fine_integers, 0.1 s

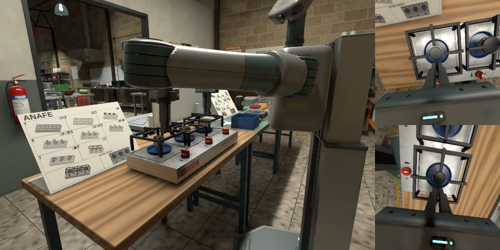R 460 -211 171, 0 0 -100, 97 -26 1, 9. L 530 202 170, 6 -2 -100, -25 -97 0, 9. Base. Camera 166 920 375, 34 -91 -23, -94 -34 -3
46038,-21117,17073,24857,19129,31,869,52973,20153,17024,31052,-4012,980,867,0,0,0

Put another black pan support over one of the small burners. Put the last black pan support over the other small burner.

45918,-21095,15689,24912,19172,151,0,52956,20124,15633,31062,-4008,1263,0,-10,8,-2
